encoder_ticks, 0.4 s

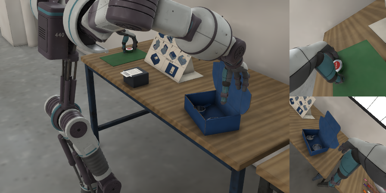R joints 51 120 -65 126 107 -25 -15, 382 -557 1107, 0 0 -100, 96 29 0, 119, tips 21 -14 151, 30 130 153, 6 131 155. L joints 62 64 -73 54 87 -29 0, 721 737 830, 1 0 -100, -98 -19 0, 77, tips 21 -10 153, 30 -107 155, 6 -107 154. Torso joints 557. Base. Camera -579 -1381 1741, 49 73 -47, 82 -57 -2
2625,3408,1304,3484,3265,1760,1882,119,21,-14,151,30,130,153,6,131,155,2750,2771,1215,2667,3043,1715,2043,77,21,-10,153,30,-107,155,6,-107,154,557,0,0,2048

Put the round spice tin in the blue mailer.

2625,3408,1304,3484,3265,1760,1882,119,21,-14,151,30,130,153,6,131,154,2750,2771,1215,2667,3042,1716,2044,64,21,-17,153,30,-100,155,6,-100,154,557,0,0,2048
